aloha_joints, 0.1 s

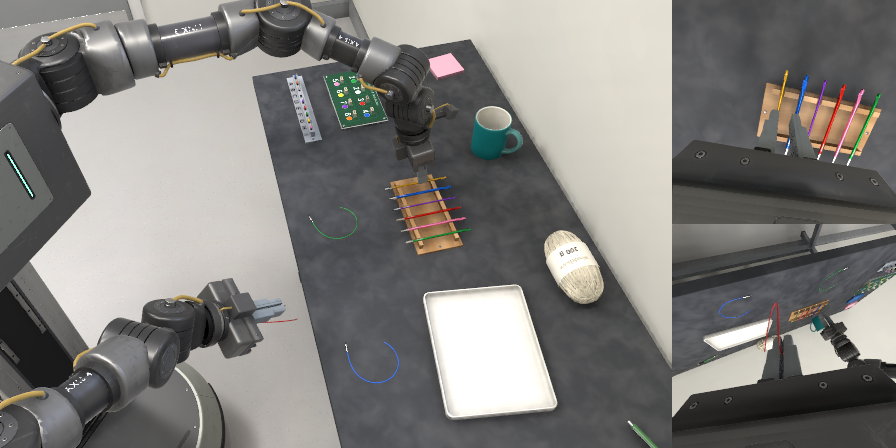R joints 97 6 -120 108 -9 -29 -54, 502 145 167, 35 74 -57, -80 55 23, 2. L joints 90 53 -115 55 -62 7 -45, 579 621 56, 14 11 -98, 63 -78 0, 16. Torso joints 797. Camera 857 -299 1081, -29 55 -78, 90 44 -3
[1.569, 0.926, -2.007, 0.959, -1.075, 0.120, -0.787, 0.15, 1.692, 0.101, -2.097, 1.881, -0.162, -0.508, -0.945, 0.02, 0.797]

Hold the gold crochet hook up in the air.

[1.571, 0.948, -2.009, 0.967, -1.073, 0.120, -0.801, 0.15, 1.692, 0.102, -2.097, 1.880, -0.162, -0.508, -0.945, 0.00, 0.797]
